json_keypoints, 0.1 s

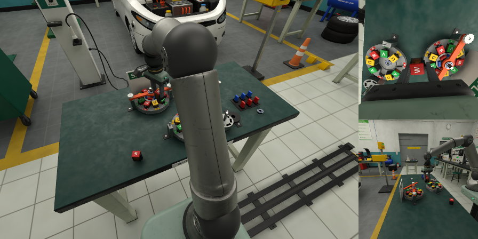R 586 -28 187, 0 0 -100, 90 44 0, 39. Camera 4 119 671, 60 -26 -75, -40 -91 0
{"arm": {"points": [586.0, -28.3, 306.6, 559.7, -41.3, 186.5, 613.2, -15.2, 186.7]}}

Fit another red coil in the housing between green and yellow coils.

{"arm": {"points": [552.2, -76.6, 286.4, 529.8, -86.1, 166.3, 575.3, -66.8, 166.5]}}
